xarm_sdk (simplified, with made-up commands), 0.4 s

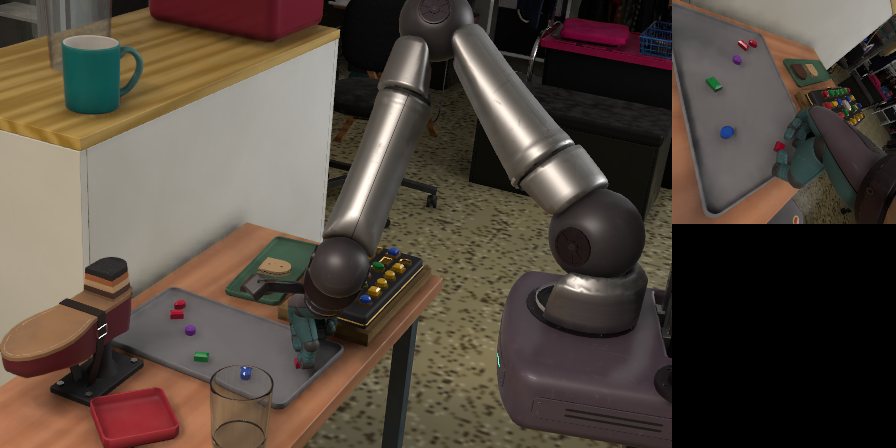R 429 -58 795, 0 0 -100, 40 -92 0, 9, tips 18 30 106, 18 64 108, 6 44 74, -10 40 66, -22 39 59. Camera 209 1179 1584, 13 -90 -41, -98 -18 8
arm.set_servo_cartesian([429.2, -57.9, 795.3, -179.9, 0.2, 23.5])
arm.set_gripper_position(79)
arm.move_thumb(17.7, 30.0, 106.2)
arm.move_index(17.6, 64.2, 107.7)
arm.move_middle(6.2, 43.6, 74.3)
arm.move_ring(-9.8, 40.5, 65.6)
arm.move_little(-21.5, 39.3, 59.1)

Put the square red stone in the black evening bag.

arm.set_servo_cartesian([429.5, -58.2, 784.9, -179.9, 0.2, 23.3])
arm.set_gripper_position(80)
arm.move_thumb(17.5, 29.8, 107.1)
arm.move_index(17.3, 64.0, 107.6)
arm.move_middle(6.1, 43.8, 74.6)
arm.move_ring(-9.8, 40.1, 65.4)
arm.move_little(-21.3, 39.2, 58.7)
